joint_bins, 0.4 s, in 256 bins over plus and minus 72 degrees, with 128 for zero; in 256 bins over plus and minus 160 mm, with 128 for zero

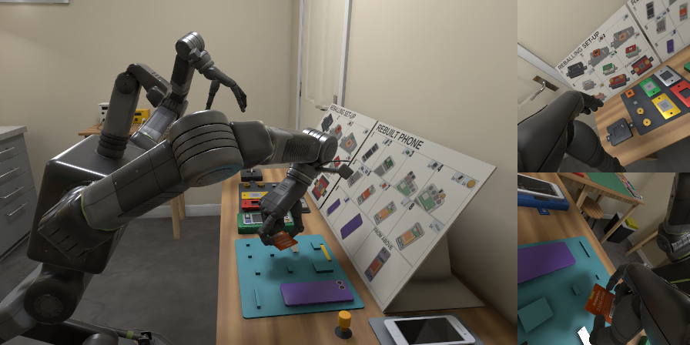R joints 147 23 -126 80 -44 114 15, 517 -208 48, 0 2 -100, -88 -47 -1, 27, tips 16 18 107, 16 76 108, 7 45 63, -10 43 56, -22 42 51. L joints 160 62 -76 107 103 -111 48, 419 291 271, 0 0 -100, -100 0 0, 96, tips 15 12 123, 21 -106 124, 4 -106 125, -13 -107 122, -28 -104 102. Torso joints 74. Base. Camera 387 -841 419, 12 94 -31, 99 -13 0

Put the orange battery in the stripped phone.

127 110 143 135 115 126 103 31 128 128 128 128 128 128 128 128 128 128 128 128 128 128 128 128 128 128 128 128 128 128 255 128 128 128 128 128 128 128 128 128 128 128 128 128 128 128 128 128 128 128
